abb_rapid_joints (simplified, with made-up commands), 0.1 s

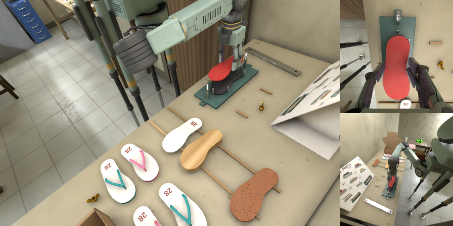R joints 49 109 -71 134 -63 90 -1, 515 128 116, 0 -1 -100, 100 0 0, 58. Torso joints 617. Base. Camera 917 -437 632, -57 33 -76, 66 74 -17
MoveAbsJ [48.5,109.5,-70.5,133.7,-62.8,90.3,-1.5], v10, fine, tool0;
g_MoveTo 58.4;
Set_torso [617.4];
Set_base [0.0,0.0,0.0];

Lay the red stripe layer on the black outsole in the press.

MoveAbsJ [46.6,108.4,-75.0,135.0,-66.9,87.1,0.3], v300, fine, tool0;
g_MoveTo 53.1;
Set_base [-0.2,-0.1,0.0];
